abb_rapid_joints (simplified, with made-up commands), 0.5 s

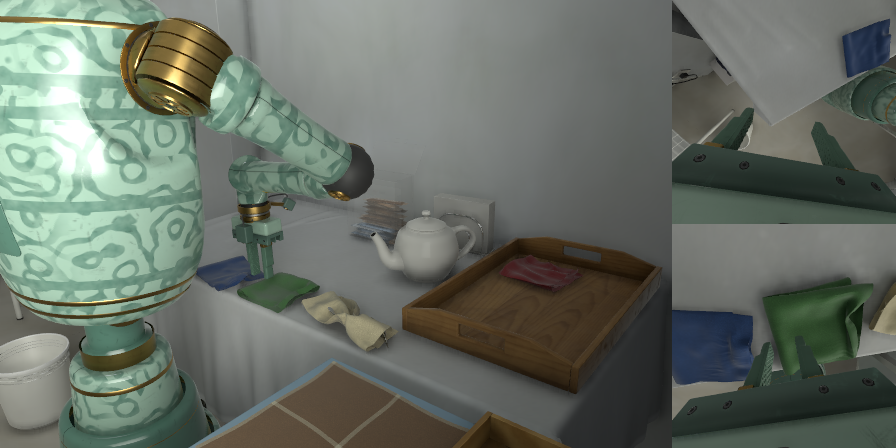R joints 61 13 -96 101 86 -104 121, 328 -5 40, 0 -4 -100, 7 -100 4, 31. L joints -11 123 1 122 129 -68 6, 370 392 284, 1 0 -100, -71 -71 0, 81. Torso joints 347. Base. Camera -332 -884 495, 68 66 -31, 69 -72 -5
T_ROB_R: MoveAbsJ [61.5,12.9,-96.2,100.8,86.3,-103.9,120.6], v10, fine, tool0;
T_ROB_R: g_MoveTo 31.3;
T_ROB_L: MoveAbsJ [-10.6,123.4,0.9,122.1,129.0,-68.3,5.6], v10, fine, tool0;
T_ROB_L: g_MoveTo 81.4;
Set_torso [347.0];
Set_base [0.0,0.0,0.0];

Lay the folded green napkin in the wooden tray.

T_ROB_R: MoveAbsJ [58.6,11.9,-96.7,96.6,82.1,-100.7,117.2], v60, fine, tool0;
